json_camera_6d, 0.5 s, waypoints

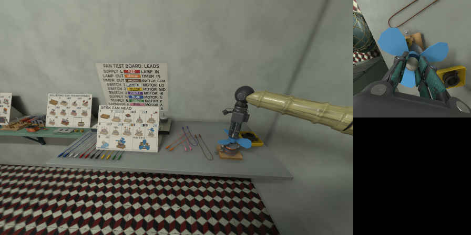R 337 91 692, 0 89 46, 58 -38 72, 26. Base. Camera 560, 0 -89 -46
{"arm": {"position": [0.337, 0.091, 0.692], "rotation": [-0.814, -0.266, 0.516, 0.581, -0.376, 0.722], "gripper": 0.026}, "base": [0.000, 0.000, 0.000]}

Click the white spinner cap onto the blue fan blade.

{"arm": {"position": [0.337, 0.103, 0.698], "rotation": [-0.814, -0.268, 0.516, 0.581, -0.376, 0.722], "gripper": 0.000}, "base": [0.000, 0.000, 0.000]}
